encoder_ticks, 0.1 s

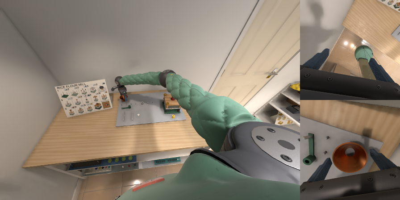R joints 74 19 -99 55 -94 69 117, 975 -127 61, 0 0 -100, 98 19 0, 106. L joints -1 112 14 112 115 -92 26, 589 557 633, 0 0 -100, 0 -100 0, 110. Torso joints 909. Base. Head -26 45. Camera 138 -31 811, 63 -32 -71, -44 -90 1
2895,2267,918,2673,977,2838,3376,106,2035,3327,2204,3327,3358,1002,2342,110,909,0,0,2048,1750,2556

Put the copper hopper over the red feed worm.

2896,2268,917,2673,976,2837,3378,66,2034,3328,2205,3327,3358,1003,2342,110,909,0,0,2048,1751,2556
